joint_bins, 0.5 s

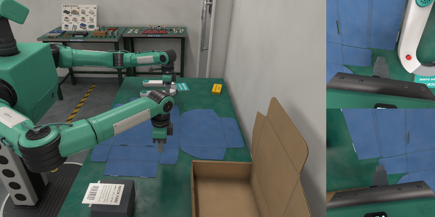R joints 93 37 -92 80 -87 90 -136, 689 -233 78, -1 1 -100, 1 100 1, 0. L joints 71 34 -58 78 73 -104 33, 701 250 58, 0 -7 -100, 6 100 -7, 0. Torso joints 511. Base. Camera 738 -918 687, -5 85 -53, 100 5 -1

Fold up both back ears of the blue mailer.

111 129 123 116 117 110 116 0 122 119 119 118 113 135 134 1 128 128 128 128
